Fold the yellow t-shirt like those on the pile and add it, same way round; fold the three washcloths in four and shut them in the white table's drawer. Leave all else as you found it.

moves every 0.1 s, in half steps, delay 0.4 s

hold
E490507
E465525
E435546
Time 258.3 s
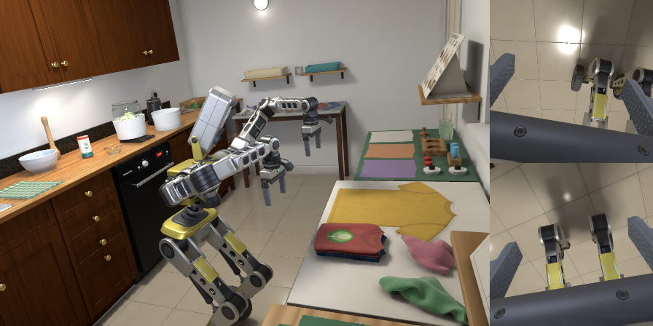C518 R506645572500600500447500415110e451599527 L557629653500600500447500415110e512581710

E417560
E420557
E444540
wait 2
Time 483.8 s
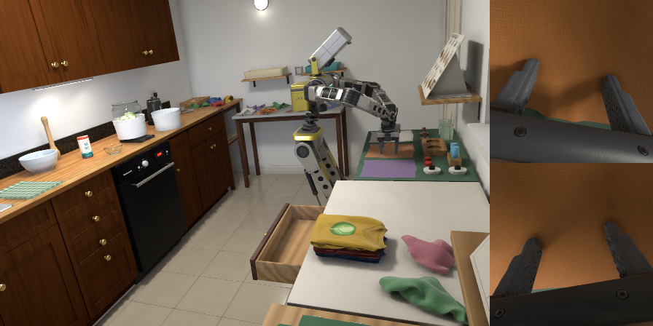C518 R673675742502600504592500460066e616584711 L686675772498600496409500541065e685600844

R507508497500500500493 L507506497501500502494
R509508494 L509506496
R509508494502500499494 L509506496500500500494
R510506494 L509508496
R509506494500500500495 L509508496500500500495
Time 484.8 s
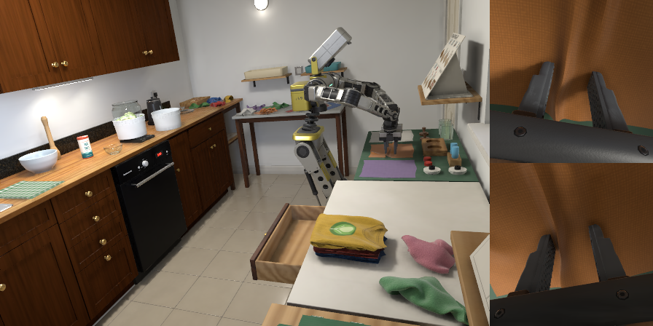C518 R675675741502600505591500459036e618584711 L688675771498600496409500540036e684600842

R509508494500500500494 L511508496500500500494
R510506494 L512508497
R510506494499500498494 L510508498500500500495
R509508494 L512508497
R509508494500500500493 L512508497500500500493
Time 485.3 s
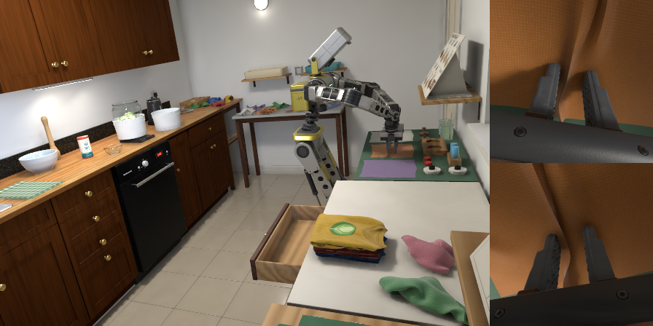C518 R677675740502600504591500459019e619585712 L690675770498600496409500540018e684601842

R512506493500500500493 L512508497500500500493
R510508494500500500495 L508508499500500500495
R507508495 L508508499
hold
hold
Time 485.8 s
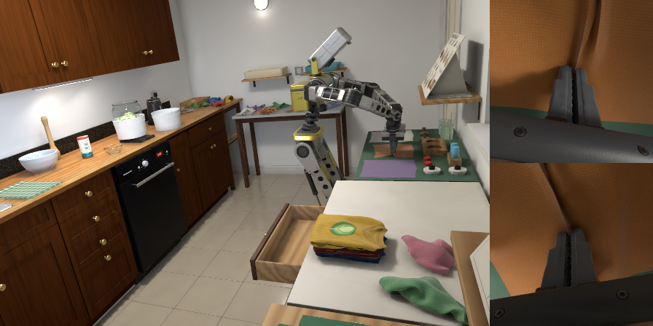C518 R679675740502600505591500459003e619585713 L692675769498600495409500541002e683601840

L504510500
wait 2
L504504500
L504498500500498500514
L499496503
L491494506502500499525
L487496505
L485500506500500500500
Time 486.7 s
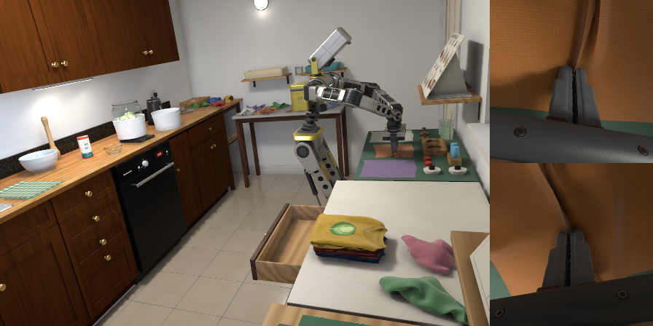C518 R679675739501600505591501459002e620585713 L692675769497600495409500541001e683601840

L491504504
L498506501
hold
hold
hold
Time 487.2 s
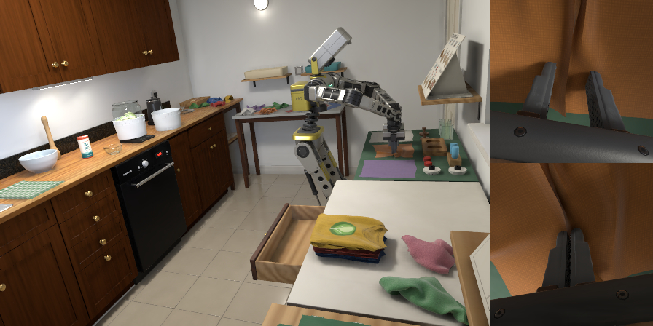C518 R679675739501600505591501459002e620585713 L690673770498600496408500540032e684600842

hold
hold
L501502497
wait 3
L500504500
hold
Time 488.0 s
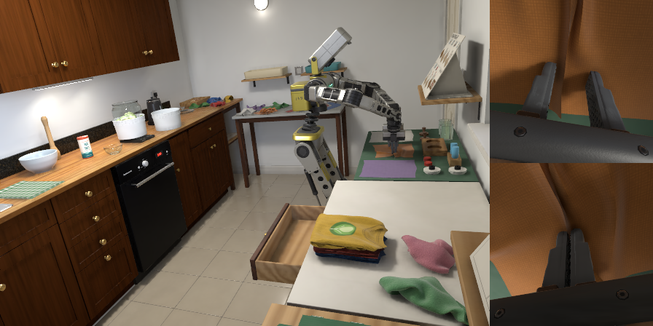C518 R679675739501600505591501459002e620585713 L690674770498600496408500540032e684600842

L502506499
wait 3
L502504499500500500493
L506506498
L507508497500500500490
L509508496500500500494
L511508496500500500490
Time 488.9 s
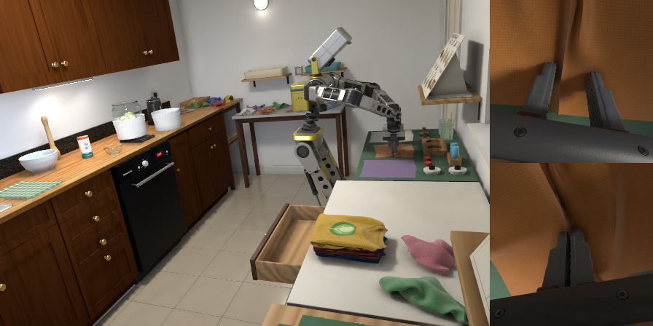C518 R679675739501600505591501459002e620585713 L690675770498600496408500540032e684601842

L511508496
L511508496500500500494
L513506495500500500494
L509506496500500500495
hold
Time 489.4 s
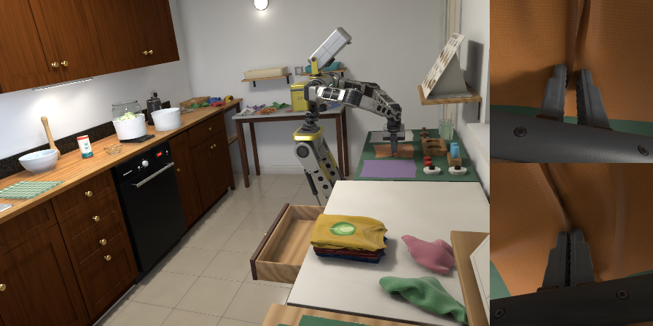C518 R679675739501600505591501459002e620585713 L691675770498600496408500540012e684601841

L506508498
hold
hold
hold
L506500500497500499500
L504496500496502500514
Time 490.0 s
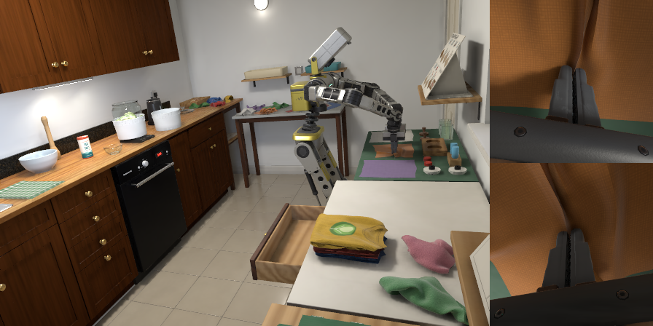C518 R679675739501600505591501459002e620585713 L692675769498600496408499540001e683601840

L498494501
L491494504500500500520
L487496510
L486498514500500500500
L493500516
L502504516
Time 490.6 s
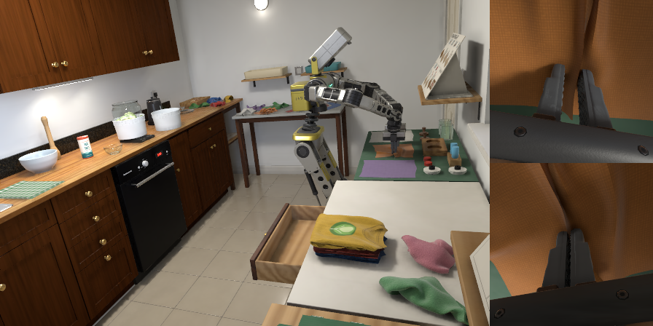C518 R679675739501600505591501459002e620585713 L693674769498600495409500541015e684601841

L504506511
L502508506
hold
hold
hold
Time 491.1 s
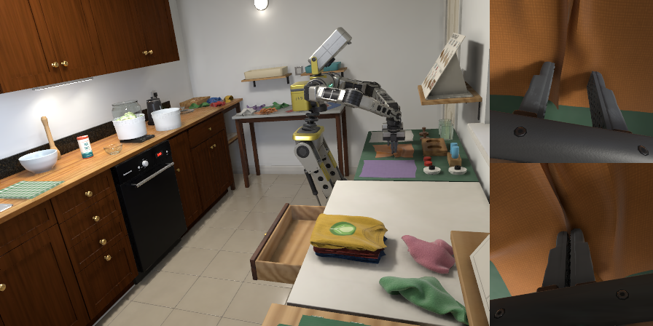C518 R679675739501600505591501459002e620585713 L690673773498600494409501541035e686600846

L501502497
L501506497
L501508497
L502508499
L502510499
hold
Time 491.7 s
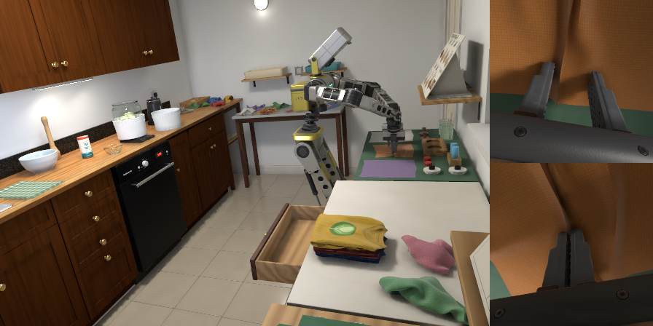C518 R679675739501600505591501459002e620585713 L690674774498600494409501541035e687601846

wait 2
L502508499500500500495
L506508498
L507508497500500500494
L509508496
L509506496497500499494
L511506496
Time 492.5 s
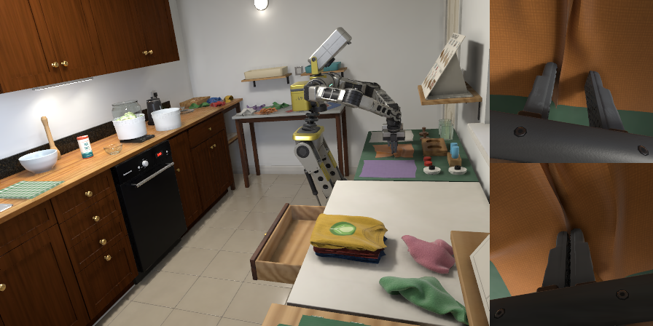C518 R679675739501600505591501459002e620585713 L690675773498600495409500541031e686601846

L511506496500500500494
L511508496
L512508497500500500493
L514506497499498498493
L512508497499498498495
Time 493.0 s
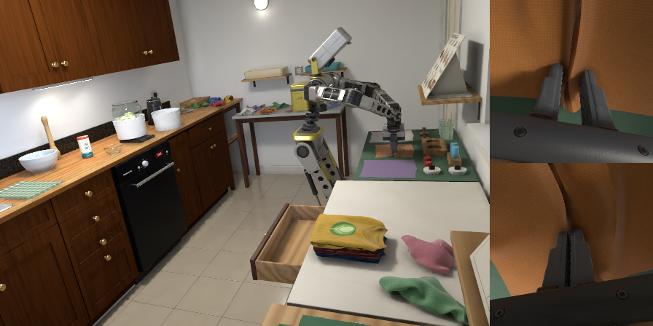C518 R679675739501600505591501459002e620585713 L692674773498600494409501541013e686601845

hold
hold
hold
hold
hold
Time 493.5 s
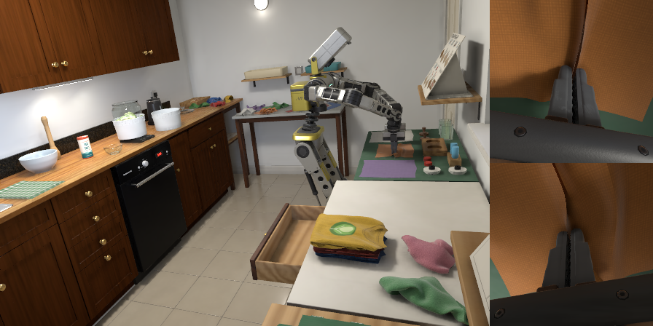C518 R679675739501600505591501459002e620585713 L693675772498600494408500540002e685601844

R503500497 L506500500
R503492497 L506492500
R503482497501498497500 L504484499500500500500
R502476499 L500476500
R502474499 L502474499
R502472499 L504470500
R502466499500498500500 L504466500
R504462499 L504462499502498499500
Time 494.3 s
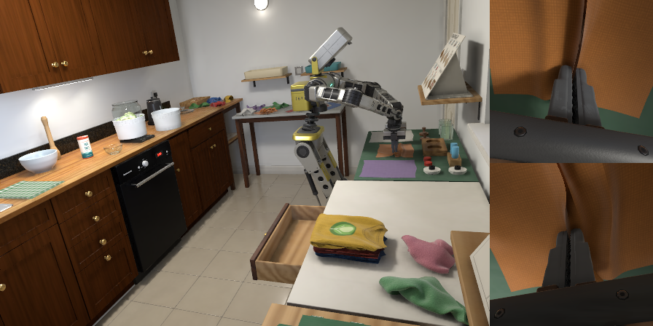C518 R680672739503600505592499460002e619584712 L694672772498600494409501540002e686601844

R505458496499500498500 L506458498501498497500
R505452496498500494500 L506454498498500494500
R506450498497500493500e490468496 L508450499497500493500
R510448498496500491500 L510448498497500493500e509466507
R511454496497500493500 L511452496497500493500
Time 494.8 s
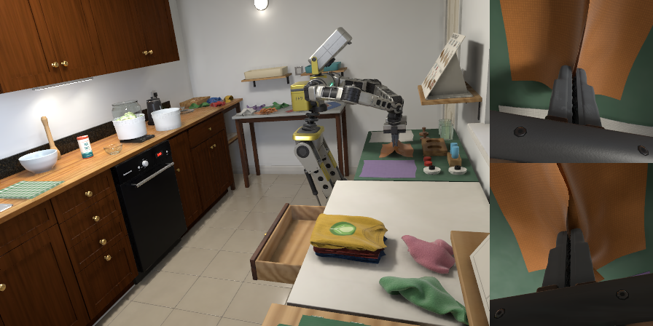C518 R681663739503600505592499461002e617581711 L695663771499600495408501540002e687596845

R513460495497500493500 L513460495496500491500
R513468495496500489500 L513470495496500489500
R515472494495500487500 L515474494495500487500
R517480493495500487500 L517480493495500487500
R519486493495500487500 L517484493495500487500
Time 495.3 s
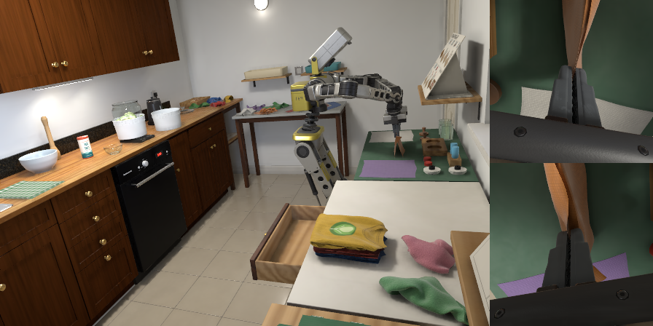C518 R683650738510599502592491461002e614573710 L697650771506599492409508539002e690588847

R517488495493500488500 L517488495495500487500
R516490496494500490500 L517490495496500489500
R513492495496500491500 L516494496496500491500
R513496495499500492500 L513496495497500493500
R507498497
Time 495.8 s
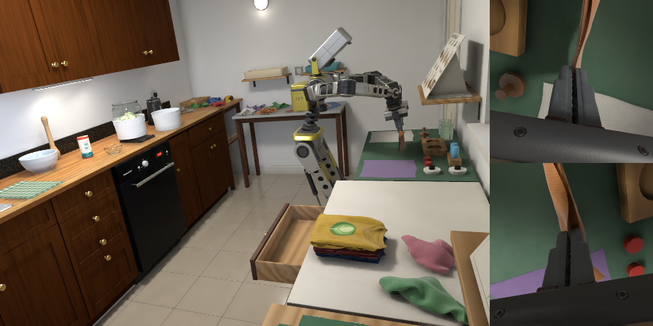C518 R688644736522598497590479462002e612571709 L702644769517598487410521539002e690584848

L502498499
hold
hold
hold
hold
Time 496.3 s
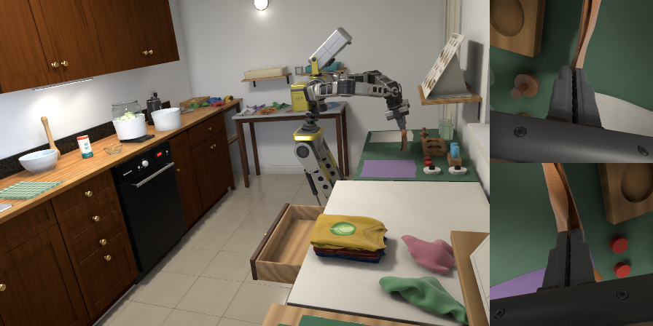C518 R690642735528596495588472462002e612570709 L705642768523596484412528538002e691583848

hold
L501500502
hold
hold
hold
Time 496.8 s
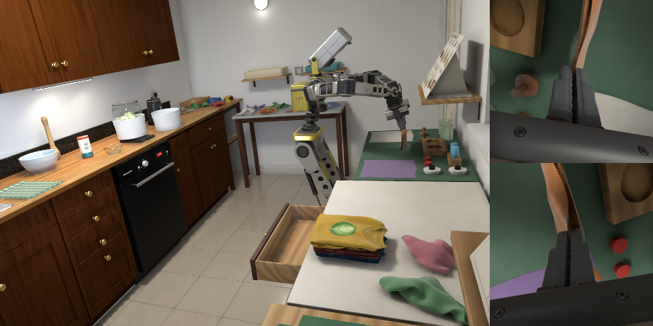C518 R690642735528596495588472462002e612570709 L705642768523596484412528538002e691583848

hold
hold
hold
hold
hold
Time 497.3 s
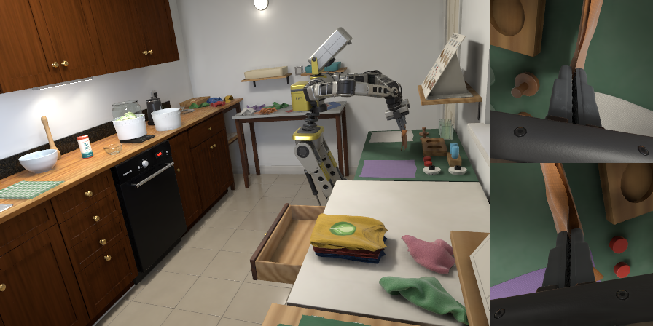C518 R690642735528596495588472462002e612570709 L705642768523596484412527538002e691583849

hold
R498504501497500499500 L498504501499500498500
R496508501497500497500 L496508501499500496500
R494512502499500496500 L494510502499500496500
R494512502499500496500 L492512501499500496500
R494514502498500494500 L492514501498500494500
R493516505498500494500 L491516504498500494500
R491518504497500493500 L489518504498498494500
R489520504495500493500 L489520504497500493500
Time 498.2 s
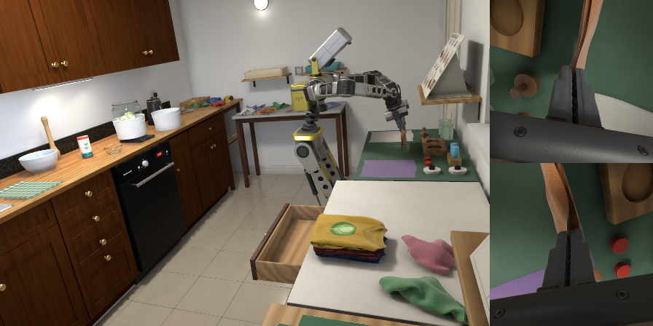C518 R690644735529595494588470463002e611571708 L704643768525595483412529538002e691584849

R487522505495502493500 L487522505496500491500e501502504
R486524508496502491500 L485524506496500491500
R481526507496500489500 L481524506496500491500
R479528506496500489500 L478528509496500489500
R478530509496500489500 L478530509495500487500
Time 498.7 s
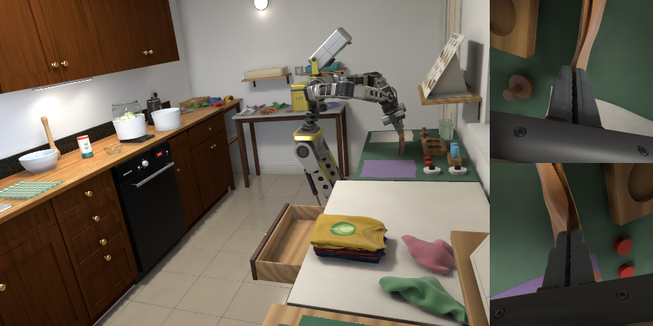C518 R687648736535593491586465464002e609573707 L701648769530593481414535537002e691586850

R476530510495500487500 L476530510493500488500
R474530510495500487500 L474530510495500487500
R472530511495500487500 L474530510495500487500
R472528511495500487500 L471528509495500487500
R474526510495498487500 L472526511495500487500
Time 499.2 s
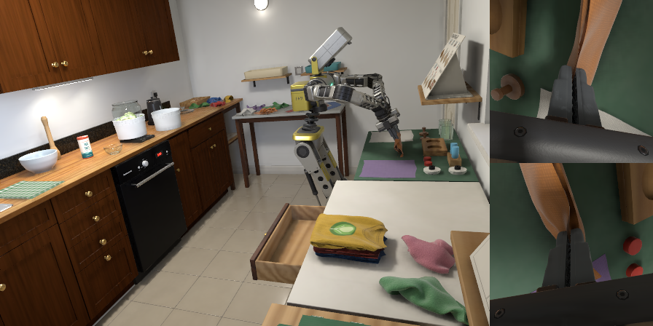C518 R682655738543589487582455465002e606577706 L696655771540589477418545535002e692589852

R474526510495500487500 L472526511495500487500
R474524510495500487500 L476524510496500489500
R477520512496500489500e493518499 L476522510496500489500
R478518509496500489500 L476518510496500489500
R478516509496500491500 L478516509497500493500
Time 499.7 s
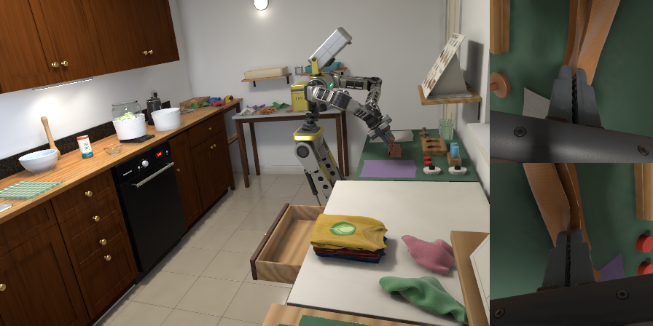C518 R675663742554582483576444468002e602585704 L689663774550582473424557532002e690594851

R479514506496500495500 L481512507498500494500e494508490
R483510507498500494500 L483510507498500494500
R485508506498500494500 L486508508498500494500
R487506505499500496500 L485508506
R489506504499500496500 L487508505499500496500
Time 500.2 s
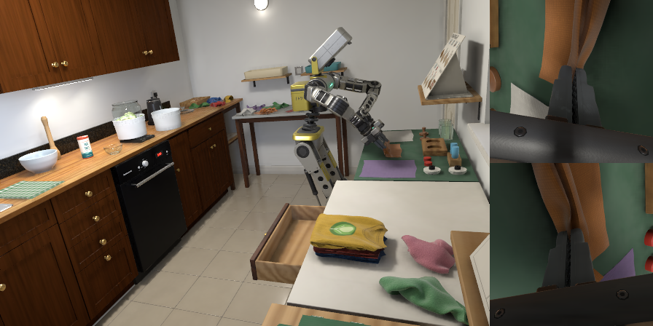C518 R669668744562576479570435470002e599591704 L683668777557576469430565530002e688600849

R489506504499500496500 L489506504500500496500
R491504504 L491504504499500496500
R494502502 L494502502499500498500
hold
hold
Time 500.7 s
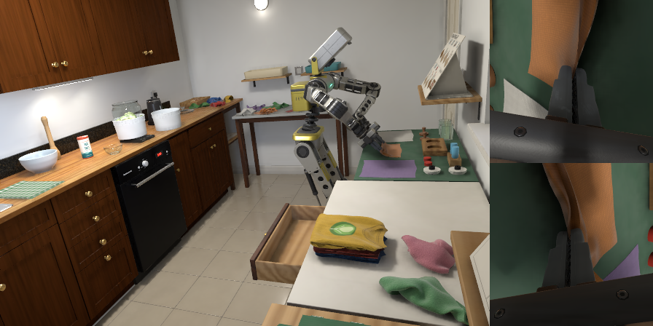C518 R665671746565573478567431471002e597595704 L678671779561573468433568528002e687602847

hold
hold
R504494499500500500516 L506494498500500500516
R508490499499500498520 L510488498500500500520
R508490499 L508490499
R504492499500500500500 L504494499
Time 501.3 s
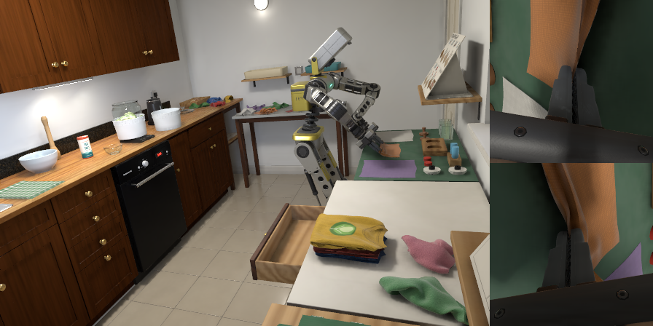C518 R663671747566572477566431472002e597596705 L677672779562572468434570528002e686603847

R494488502501500504500 L494488502501498504500
R487478505503500507500 L487478505503498507500
R481468507505500513500 L481468507505500513500
R480462508508500520508 L478462509508500520508
R481458507510500524500 L481458507510500524500e513466512
